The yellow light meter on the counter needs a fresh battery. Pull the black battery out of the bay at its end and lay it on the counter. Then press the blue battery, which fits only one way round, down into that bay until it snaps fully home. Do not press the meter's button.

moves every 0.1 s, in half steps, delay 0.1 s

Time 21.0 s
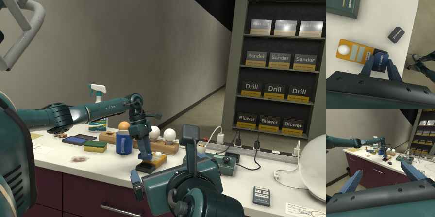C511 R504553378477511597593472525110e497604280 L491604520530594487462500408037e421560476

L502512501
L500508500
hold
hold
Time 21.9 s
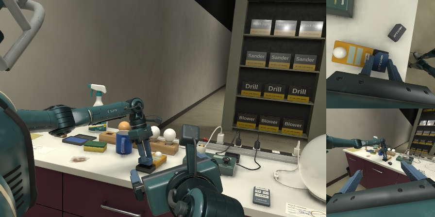C511 R504553378477511597593472525110e497604280 L491608520530594487460500408037e421561475

L500510500
L500508500
L500508500
L500510500
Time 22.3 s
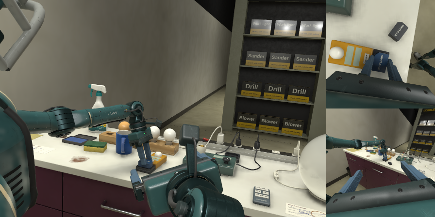C511 R504553378477511597593472525110e497604280 L491610520530594487460500408037e421562475

L500514500
L500516500
L500512500
L500510500
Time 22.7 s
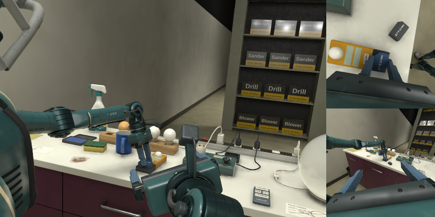C511 R504553378477511597593472525110e497604280 L491611520531594487460501408037e421562475

L500508500
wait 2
L500508500499502502510
L500508500499502502505
hold
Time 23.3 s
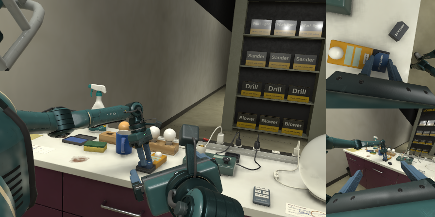C511 R504553378477511597593472525110e497604280 L491611520531594487460501409044e421562475

hold
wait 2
L498492499
L498478499
L497474493
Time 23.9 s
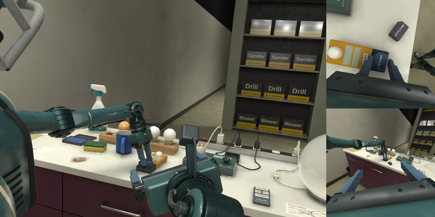C511 R504553378477511597593472525110e497604280 L491610520530594487460500409042e421561475

L495484482
L492498473
L489504469
L493508478
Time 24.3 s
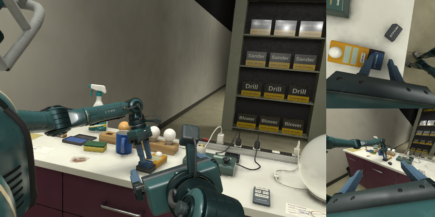C511 R504553378477511597593472525110e497604280 L490607516530595487460500409042e414563476

L498512492
L501516498
L500516500
L500522500
